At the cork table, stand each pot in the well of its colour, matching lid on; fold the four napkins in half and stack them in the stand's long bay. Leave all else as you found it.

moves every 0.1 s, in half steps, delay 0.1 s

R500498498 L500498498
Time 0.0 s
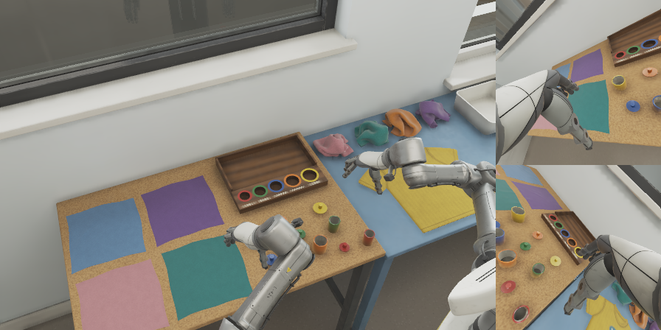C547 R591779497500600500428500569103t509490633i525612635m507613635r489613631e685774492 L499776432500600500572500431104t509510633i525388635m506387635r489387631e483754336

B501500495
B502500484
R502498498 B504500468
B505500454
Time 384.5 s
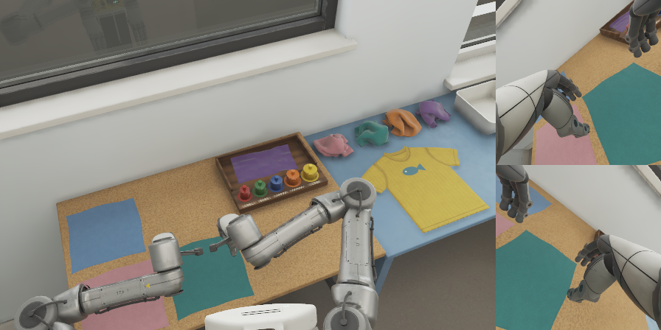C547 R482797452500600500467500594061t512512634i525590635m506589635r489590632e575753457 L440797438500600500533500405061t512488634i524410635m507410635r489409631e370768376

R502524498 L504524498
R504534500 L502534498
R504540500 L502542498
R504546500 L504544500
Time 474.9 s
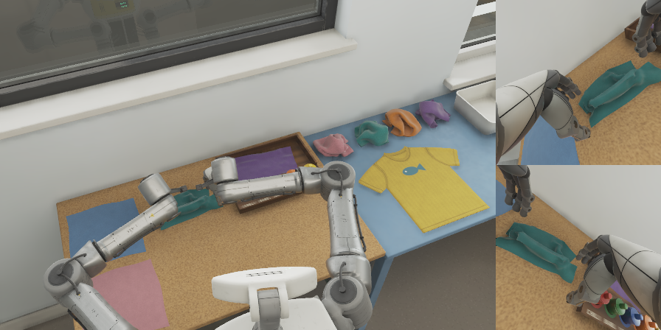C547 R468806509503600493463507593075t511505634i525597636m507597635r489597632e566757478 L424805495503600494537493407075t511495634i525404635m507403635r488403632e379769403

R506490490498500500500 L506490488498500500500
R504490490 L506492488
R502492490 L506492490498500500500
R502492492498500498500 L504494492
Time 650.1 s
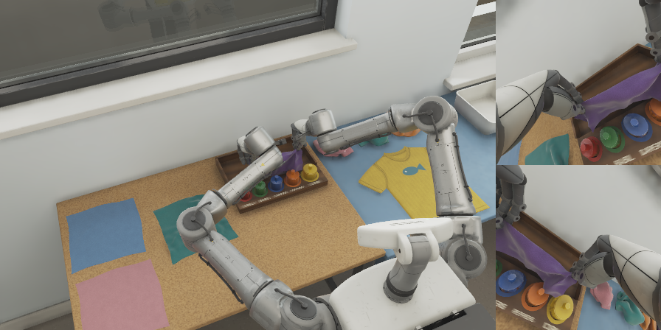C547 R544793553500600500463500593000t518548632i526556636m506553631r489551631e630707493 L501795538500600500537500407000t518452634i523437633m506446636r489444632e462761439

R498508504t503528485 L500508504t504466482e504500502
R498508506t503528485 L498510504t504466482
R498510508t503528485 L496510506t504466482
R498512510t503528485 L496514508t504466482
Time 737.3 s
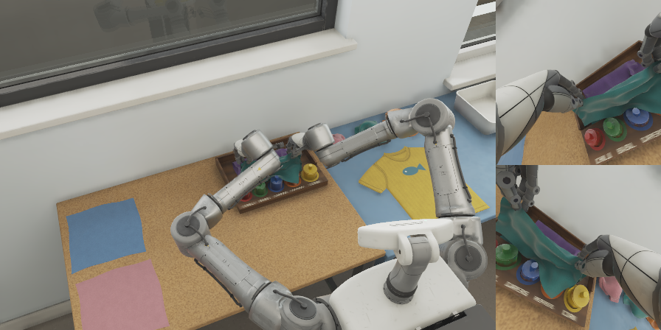C547 R542800544500600499463501593000t522570627i525582635m506569634r489574631e629710494 L498794533500600500537500407000t521436630i527424636m506418634r489424632e459762436

R498512518t500513492 L500510512t501480488
R500510516t500513492 L500510510t502480488
R500508514t500513492 L502508506t502480488
R500506508t500513492 L502506504t502480488
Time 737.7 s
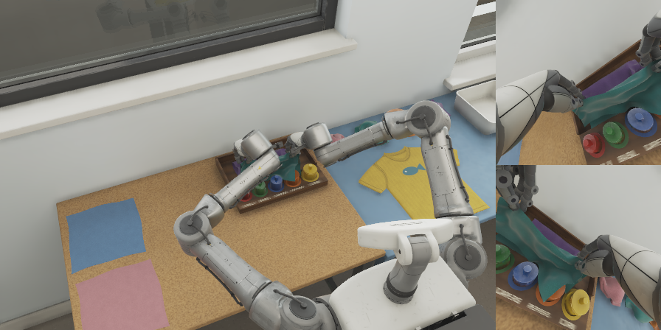C547 R541804548500600499463501593000t522570627i525582635m506569634r489574631e627713496 L498797536500600500537500407000t521436630i527424636m506418634r489424632e461764437

R500502504t500513492 L500502502t501480488
R500500502t500513492 L502500500t501480488
Rt500513492 Lt502480488
Rt500513492 Lt502480488
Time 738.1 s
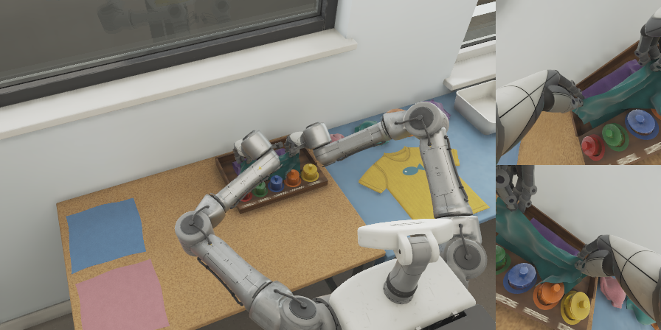C547 R541805550500600499463501593000t522570627i525583635m506569634r489574631e627715496 L498798537500600500537500407000t521436630i527424636m506418634r489424632e461764438

Rt500513491 Lt502480488
Rt500513491 L500498498t502480488
R502498498t500513492 Lt502480488
R502496500t500513492 L502498498t502480488
R502494502t500513492 Lt502480488
R500492504t500513492 L504498498t502480488
R500490506502500500500t500513492 L504496496t502480488
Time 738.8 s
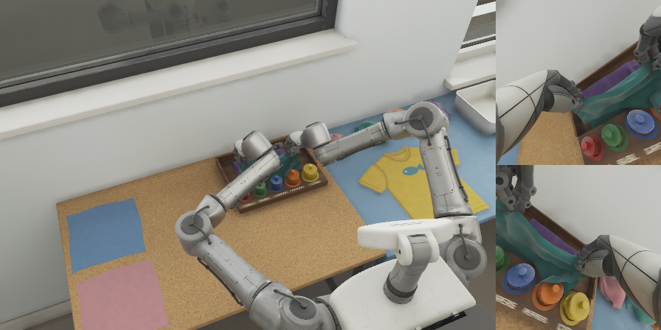C547 R541804551500600499463501593000t522570627i525582635m506569634r489574631e627715496 L498798537500600500537500407000t521436630i527424636m506418634r489424632e461764438

R500488506t500513492 L506496496t502480488
R500488508t500513492 L506496496500502500500t502480488
R498488510t500513492e488500498 L506498496t502480488
R498488510t500513492e488500498 L504498496t502480488
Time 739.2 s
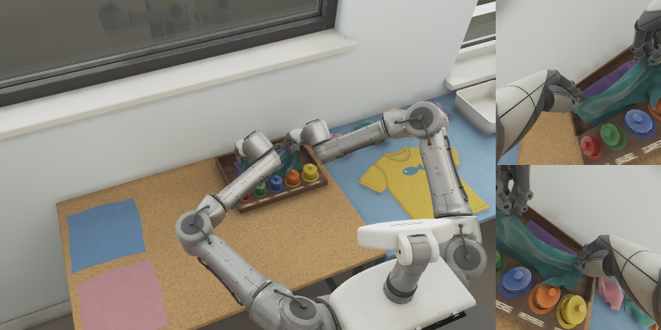C547 R541802553500600500463500593000t522570627i525582635m506569634r489574631e626714496 L499798537500600500537500407000t521436630i527424636m506418634r489424632e461764438

R498488510t500513492e490502500 L506498496t502480488
R498490510t500513492 L506498496t502480488
R498492510t500513491 L506500496t501480488
R500492510t500513491 L504502496t501480488
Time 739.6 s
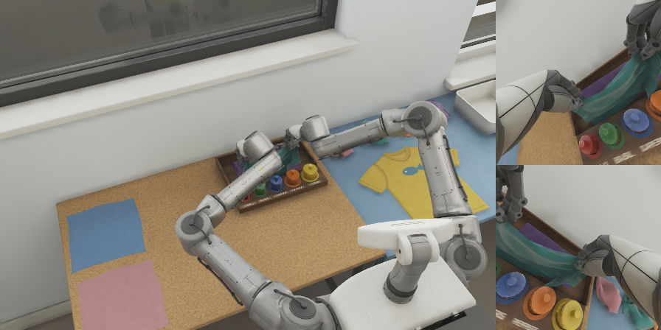C547 R540801555500600500463500593000t522570627i525583635m506569634r489574631e625714496 L500798536500600500537500407000t521436630i527424636m506418634r489424632e461764438

R500492508t500513492 L504500496t502480488
R500494504t500513492 Lt502480488
R500496502t500513492 L502498498t502480488
Rt500513492 Lt501480488
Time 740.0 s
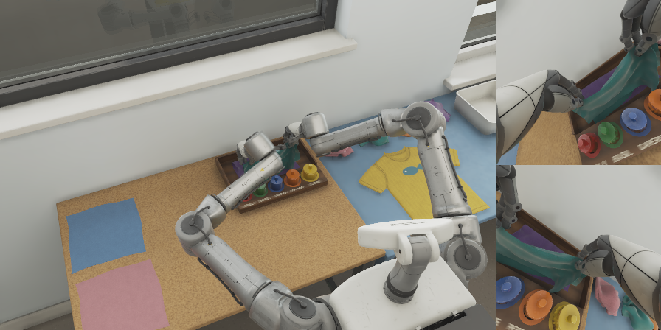C547 R540799557500600500463500593000t522570627i525582635m506569634r489574631e624714496 L501798536500600500537500407000t521436630i527424636m506418634r489424632e461765438

Rt500513492 Lt501480488
Rt500513492 L502498498t502480488
Rt500513492 Lt502480488
Rt500513492 Lt502480488
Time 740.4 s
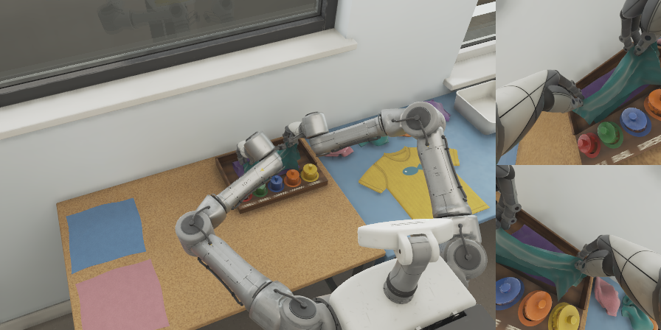C547 R540799558500600500463500593000t522570627i525582635m506569634r489574631e624714496 L501798536500600500537500407000t521436630i527424636m506418634r489424632e461765438

Rt500513492 Lt502480488
Rt500513492 Lt501480488
Rt500513491 Lt501480488
Rt500513491 Lt502480488
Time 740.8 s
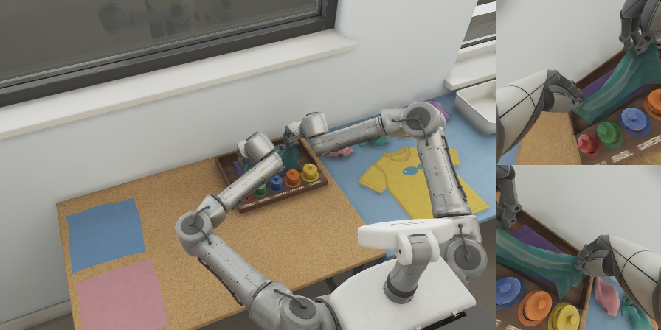C547 R540799558500600500463500593000t522570627i525583635m506569634r489574631e624714496 L501798536500600500537500407000t521436630i527424636m506418634r489424632e461765438

Rt500513492 Lt502480488
Rt500513492 Lt502480488
Rt500513492 Lt502480488
Rt500513492 Lt502480488
Rt500513492 Lt501480488
Rt500513492 Lt501480488
R502500498t500513492 L500502500t502480488
R502504498t500513492 L500504502t502480488
R502508496t500513492 L500508502t502480488
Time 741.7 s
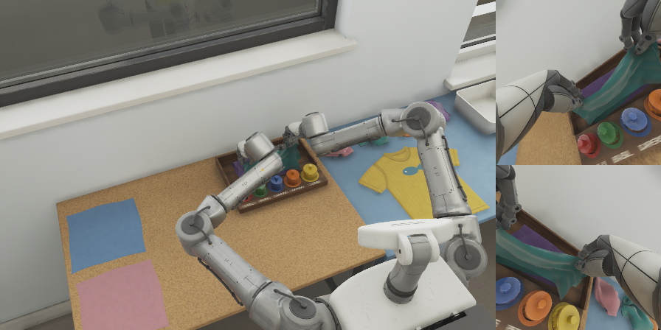C547 R540800558500600500463500593000t522570627i525583635m506569634r489574631e624714496 L500799536500600500537500407000t521436630i527424636m506418634r489424632e462765438

R500512496t500513492 L498512504500498500500t502480488
R500514496500500502500t500513491 L496514506t502480488
R500516498t500513491 L496516508t502480488
R502518500t500513492 L496518508t502480488
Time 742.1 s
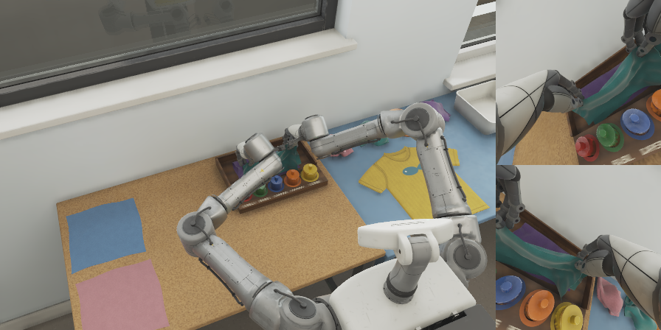C547 R540803557500600500463500593000t522570627i525582635m506569634r489574631e624716496 L500802538500600500537500407000t521436630i527424636m506418634r489424632e462766439

R500518502t500513492 L496518510t502480488
R498518502t500513492 L496518510t502480488
R498518504t500513492e484516504 L496518510t501480488
R498518504t500513492 L496518510t502480488
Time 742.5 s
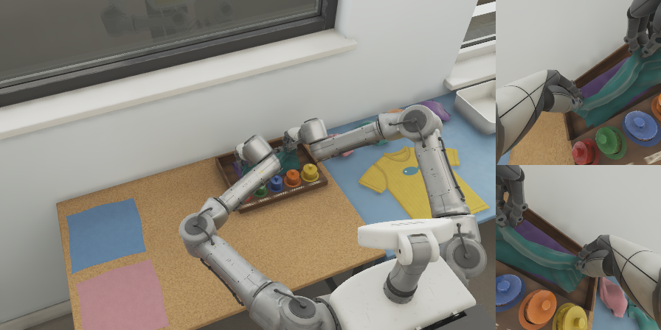C547 R539807558499600500463500593000t522570627i525582635m506569634r489574631e624719498 L499806540500600500537500407000t521436630i527424636m506418634r489424632e463769440

R498516506t500513492 L494516512t502480488
R498516508t500513492 L494516512t502480488e508504506
R496514508t500513492 L494516512t502480488
R496514508t500513492 L496516512t502480488
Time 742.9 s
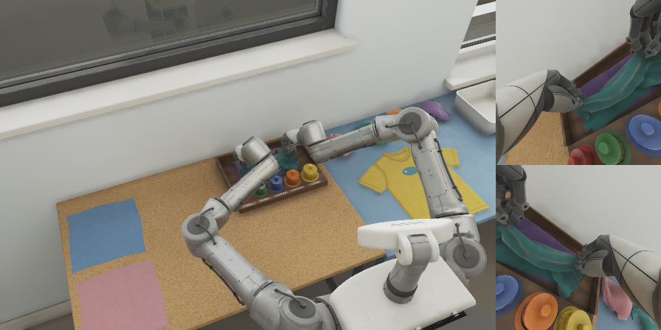C547 R538811560499600500463500593000t522570627i525582635m506569634r489574631e622721498 L497810543500600500537500407000t521436630i527424636m506418634r489424632e465770441

R496514510t500513492 L496516512t502480488
R496514510t500513491 L494516514t502480488
R496514510t500513491 L492514514t502480488
R496514510t500513492 L494514514t502480488
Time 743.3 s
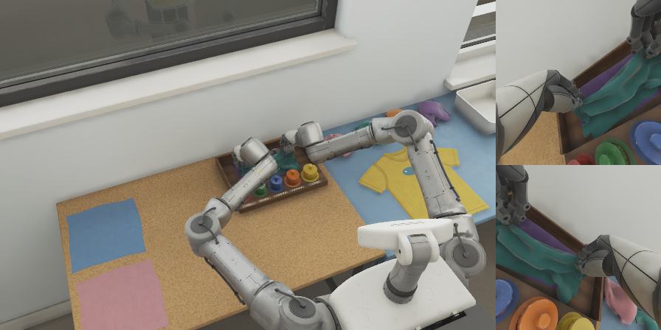C547 R537814563500600500463500593000t522570627i525582635m506569634r489574631e620725499 L496814547500600500537500407000t521436630i527424636m506418634r489424632e467772442

R496512508t500513492 L496514514t502480488
R496510508t500513492 L496514512t502480488
R496510508t500513492 L494510510t502480488
R498508508t500513492 L496508510t502480488
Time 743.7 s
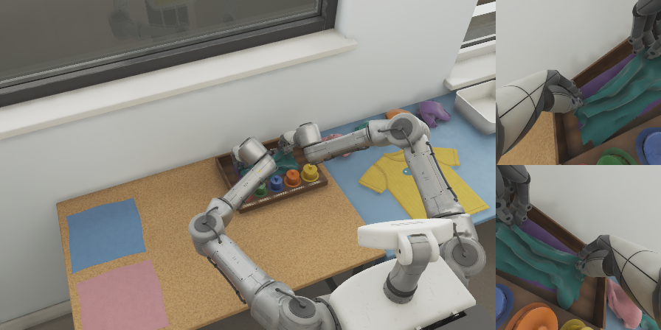C547 R536818565499600500463500593000t522570627i525582635m506569634r489574631e618728500 L495818550500600499537499407000t521436630i527424636m506418634r489424632e469773444

R500506506t500513492 L498506508t502480488
R500502504t500513492 L500502504t502480488
R500500500t500513492 L500500500t502480488
Rt500513492 Lt502480488
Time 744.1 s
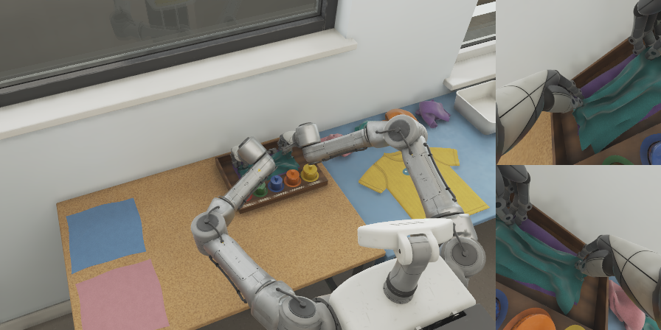C547 R536819567499600500463500593000t522570627i525582635m506569634r489574631e617730501 L494819552500600500537500407000t521436630i527424636m506418634r489424632e471774445

Rt500513492 Lt502480488
Rt500513491 L500498498t502480488
Rt500513491 Lt502480488
Rt500513492 Lt502480488
Rt500513492 Lt502480488
Rt500513492 Lt502480488
Rt500513492 Lt502480488
Rt500513492 Lt502480488
Rt500513492 Lt502480488
Rt500513492 Lt502480488
Rt500513492 Lt502480488
Rt500513492 Lt502480488
Rt500513492 Lt502480488
Rt500513491 Lt502480488
Rt500513491 Lt502480488
Rt500513492 Lt502480488
Rt500513492 Lt502480488
Rt500513492 Lt502480488
Rt500513492 Lt502480488
Rt500513492 Lt502480488
Rt500513492 Lt502480488
Rt500513492 Lt502480488
Rt500513492 Lt502480488
Rt500513492 Lt502480488
Rt500513492 Lt502480487
Rt500513491 Lt502480487
Rt500513491 Lt502479488
Rt500513492 Lt502479488
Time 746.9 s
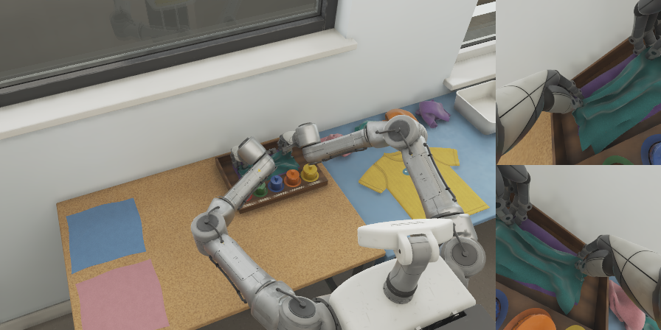C547 R536819567499600500463500593000t522570627i525582635m506569634r489574631e616731501 L494819552500600500537500407000t521437630i527424636m506418634r489424632e471774445

Rt500513492 Lt502479487
Rt500513492 Lt502479487
Rt500513492 Lt502479488
Rt500513492 Lt502479488
Rt500513492 Lt502479487
Rt500513492 Lt502479487m500501500
Rt500513492 Lt502480488
Rt500513492 Lt502479488
Rt500513492 Lt502479488
Rt500513491 Lt502479488i495526492
Rt500513491 Lt502480487
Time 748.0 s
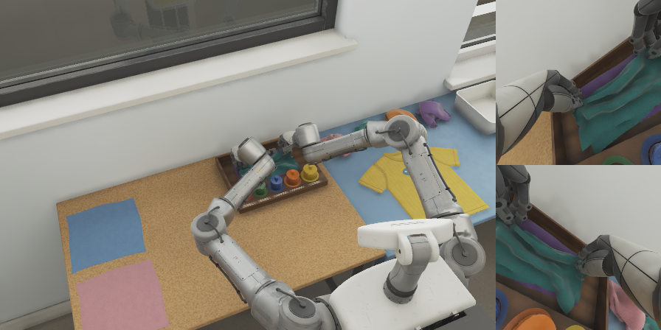C547 R536819567499600500463500593000t522570627i525583635m506569634r489574631e616731501 L494819552500600500537500407000t521436630i527424636m506419634r489424632e471774445

Rt500513492 Lt502479487
Rt500513492 Lt502479488r500501500
Rt500513492 Lt502479488
Rt500513492 Lt502479487
Rt500513492 Lt502479487
Rt500513492 Lt502479487
Rt500513492 Lt502479487
Rt500513492 Lt502479487
Rt500513492 Lt502479487
Rt500513492 Lt502479487
Rt500513491 Lt502479488
Rt500513491 Lt502479488
Rt500513492 Lt502479487
Rt500513492 Lt502479487
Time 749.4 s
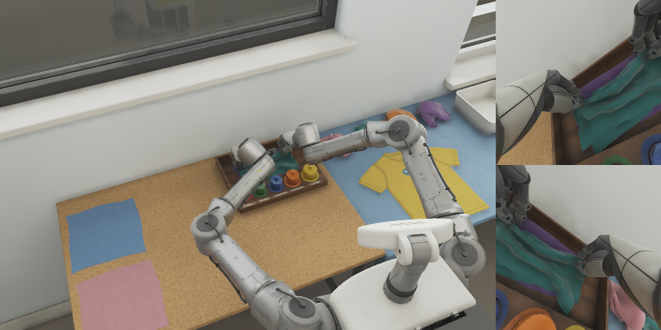C547 R536819567499600500463500593000t522570627i525582635m506569634r489574631e616731501 L494819552500600500537500407000t521437630i526425636m506419634r489425631e471774445

Rt500513492 Lt502479487
Rt500513492 Lt502479487
Rt500513492 Lt502479488
Rt500513492 Lt502479488
Rt500513492 Lt502479487
Rt500513492 Lt502479487
Rt500513492 Lt502479487
Rt500513492 Lt502479487
Rt500513491 Lt502479488
Rt500513491 Lt502479488
Rt500513492 Lt502479487
Rt500513492 Lt502479487
Rt500513492 L500498500t502479487
R500500498t500513492 L498498502t502479487
R500500500t500513492 L498496504t502479488
